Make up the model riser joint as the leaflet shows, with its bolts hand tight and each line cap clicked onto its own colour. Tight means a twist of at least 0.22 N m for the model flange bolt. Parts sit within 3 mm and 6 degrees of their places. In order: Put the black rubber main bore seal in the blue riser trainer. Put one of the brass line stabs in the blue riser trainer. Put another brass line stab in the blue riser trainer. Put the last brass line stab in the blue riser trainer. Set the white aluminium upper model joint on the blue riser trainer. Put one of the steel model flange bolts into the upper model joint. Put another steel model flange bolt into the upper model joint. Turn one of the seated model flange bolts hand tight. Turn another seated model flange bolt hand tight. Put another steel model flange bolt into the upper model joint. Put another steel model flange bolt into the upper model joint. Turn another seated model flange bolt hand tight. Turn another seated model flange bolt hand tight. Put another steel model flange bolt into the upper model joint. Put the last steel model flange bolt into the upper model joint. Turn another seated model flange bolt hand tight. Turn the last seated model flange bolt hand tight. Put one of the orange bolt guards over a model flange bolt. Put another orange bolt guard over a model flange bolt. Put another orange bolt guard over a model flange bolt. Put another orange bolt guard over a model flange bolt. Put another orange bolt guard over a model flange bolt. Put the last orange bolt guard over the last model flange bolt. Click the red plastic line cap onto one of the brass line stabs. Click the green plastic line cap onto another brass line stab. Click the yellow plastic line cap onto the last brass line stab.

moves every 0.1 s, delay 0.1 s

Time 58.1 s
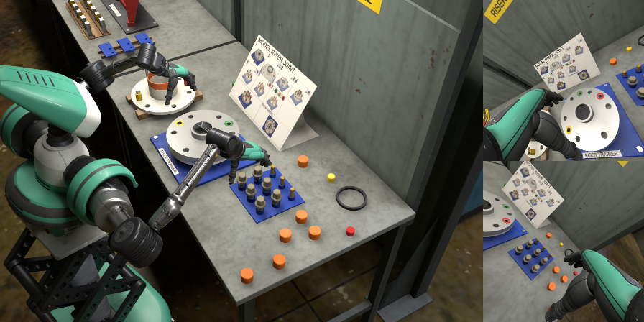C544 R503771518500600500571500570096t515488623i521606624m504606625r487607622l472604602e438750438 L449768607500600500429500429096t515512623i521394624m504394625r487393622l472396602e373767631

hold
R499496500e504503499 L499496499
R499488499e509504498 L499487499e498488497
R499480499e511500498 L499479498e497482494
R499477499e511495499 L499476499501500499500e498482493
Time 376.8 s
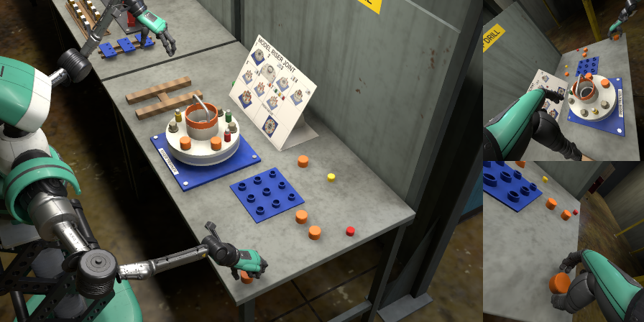C544 R505844477500600499595500532052t515513624i524580625m507580625r490540566l479539560e411772430 L425753654499600500407499536096t515512623i523394624m507394625r490460566l478461560e350765646

hold
R500500500
hold
Rt500503500i500497500m500498500
Rt500509500i500492500m500492500
R500500500t500512500i500489500m500489500
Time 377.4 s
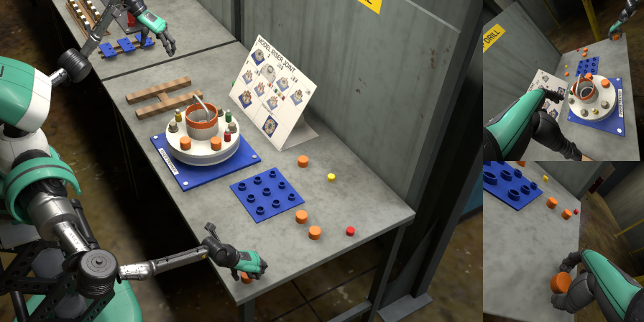C544 R505845477500600500595500532051t515514624i524579625m507580625r490540566l479539560e411772430 L425753654499600500407499536096t515512623i523394624m507394625r490460566l478461560e350765646

R500501500t500503500i500499500m500499500
Rt501513498i499494499m499495499r500500498l500500498
R499501500t502524493i499490497m499490496r500500497
R500501500t503531489i498484496m499484495l501500497
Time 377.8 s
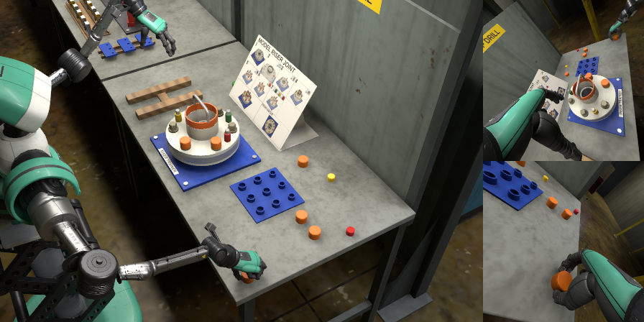C544 R505845477500600500595500532035t515523624i524572625m506574625r490540566l479539559e411772430 L425753654499600500407499536096t515512623i523394624m507394625r490460566l478461560e350765646

Rt502528490r500500497l501501497
Ri498485496m500484495r500500497
R500499499t502526492i499485497m500485496l500500498
Rt501524492i499486497m500486496r500500497l500500498
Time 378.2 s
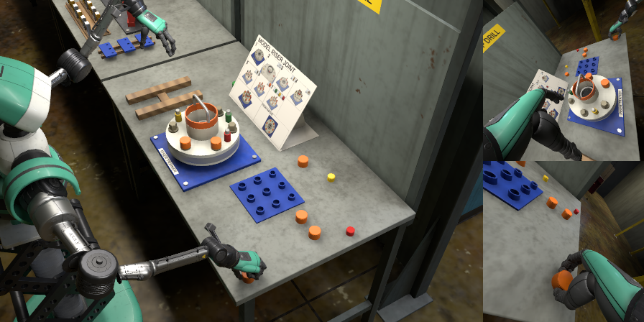C544 R505845477500600500595500532031t516526624i523570625m506572625r490540562l479540556e411772430 L425753654499600500407499536096t515512623i523394624m507394625r490460566l478461560e350765646

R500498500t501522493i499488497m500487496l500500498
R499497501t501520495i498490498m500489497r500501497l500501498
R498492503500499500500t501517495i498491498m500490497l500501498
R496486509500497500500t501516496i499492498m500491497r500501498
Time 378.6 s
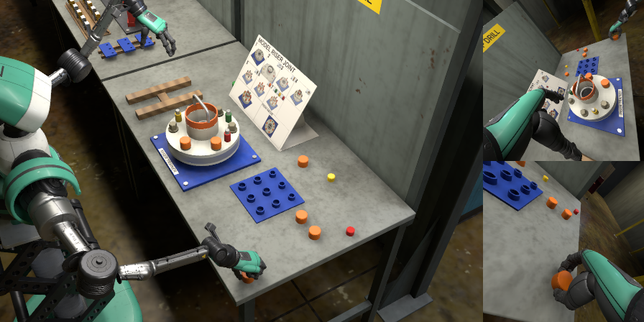C544 R504845477500600500595500532031t515525624i524570625m506572625r490540559l478540553e411772430 L425753654499600500407499536096t515512623i523394624m507394625r490460566l478461560e350765646

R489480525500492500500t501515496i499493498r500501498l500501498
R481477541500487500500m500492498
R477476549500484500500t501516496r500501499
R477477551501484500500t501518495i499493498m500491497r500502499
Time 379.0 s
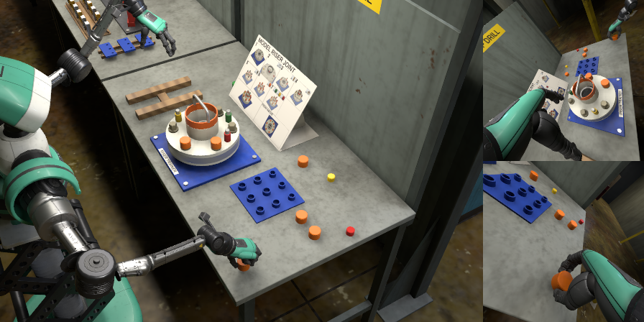C544 R500837487500600499590500543032t515524624i524569625m507572625r490541556l478541551e411771430 L425753654499600500407499536096t515512623i523394624m507394625r490460566l478461560e350765646

R476479551501484501500t501519495i499493499m499489497
R476480552500483501500i499494499e511505510
R476480552500483500500m500489496e514505513
R476480552500483500500t501518495
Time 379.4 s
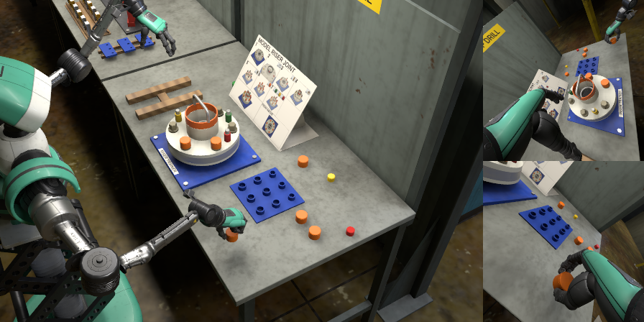C544 R490829509500600500578500563030t515525624i523568625m506573625r490543555l478542551e414772432 L425753654499600500407499536096t515512623i523394624m507394625r490460566l478461560e350765646

R476481551500483500500
R477480551501484500500t501517496i499495499
R476480551501484501500
R476480551501483501500
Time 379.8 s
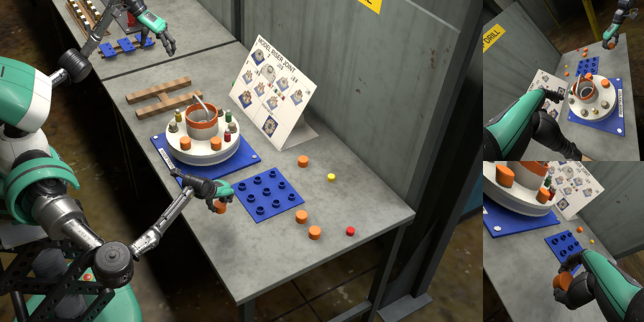C544 R480820531501600500560500580030t515525624i523568625m506573625r490543555l478542551e421776440 L425753654499600500407499536096t515512623i523394624m507394625r490460566l478461560e350765646

R476480552500483500500
R476481552500484500500t500516496m500490497
R476480551500484500500t500515496i500496499e519502539
R476480551501484500500e517499541
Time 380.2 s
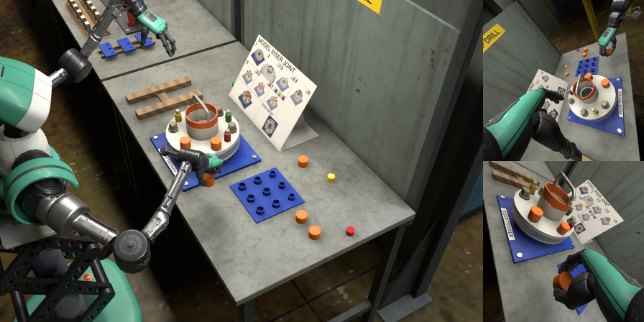C544 R469812552500600500538500592030t515525624i523568625m506573625r490543555l478542551e429780454 L425753654499600500407499536096t515512623i523394624m507394625r490460566l478461560e350765646

R475480551501483500500t500514496e515498545
R475481551500483500500
R476481551500484500500
R476481552500484500500
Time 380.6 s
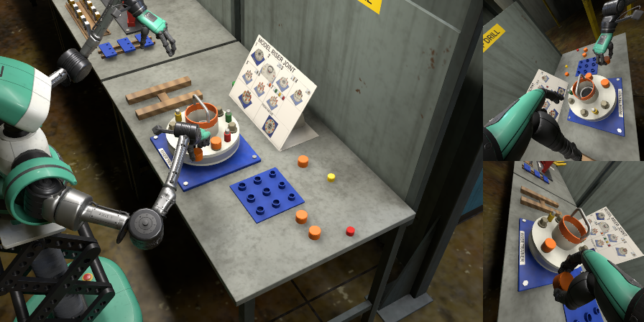C544 R459804574500600500514500599030t515525624i524567625m506573625r490543555l478542551e436779473 L425753654499600500407499536096t515512623i523394624m507394625r490460566l478461560e349765646

R475481552501483500500t501516496i499496499
R475483552501483500500
R475487552501483500500
R474492552500483499500e490486555
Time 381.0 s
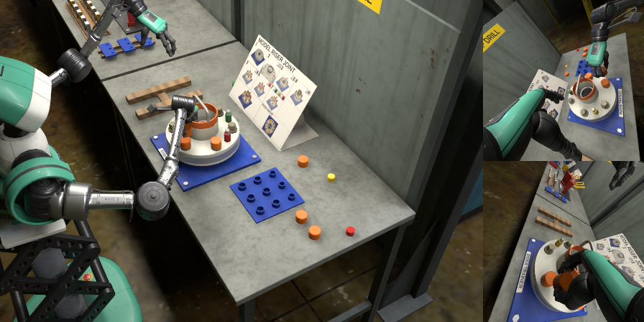C544 R449796596499600500490500599030t515525624i524568625m506573625r490543555l478542551e437776496 L425754654499600500407499536096t515512623i523394624m507394625r490460566l478461560e349765646

R474502551500484499500
R477512548501485500500
R484522535501489500500
R490527520501493499500
